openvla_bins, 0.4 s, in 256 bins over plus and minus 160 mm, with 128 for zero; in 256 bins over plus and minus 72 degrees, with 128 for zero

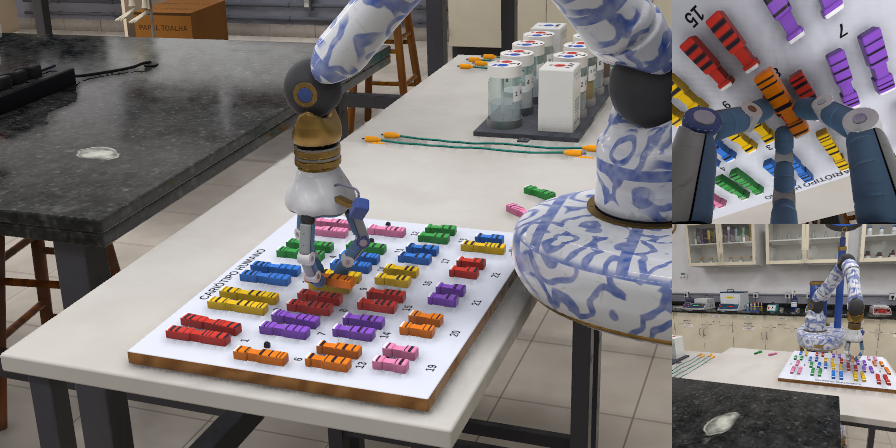R -14 63 1486, 6 93 37, -100 8 -4, 21, tips 0 -18 145, 16 9 145, -16 9 145. Base. Camera 1506, -5 -93 -35

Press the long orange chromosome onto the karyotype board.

86 157 71 128 125 127 32 128 128 128 128 128 128 128 128 128 128 128 128
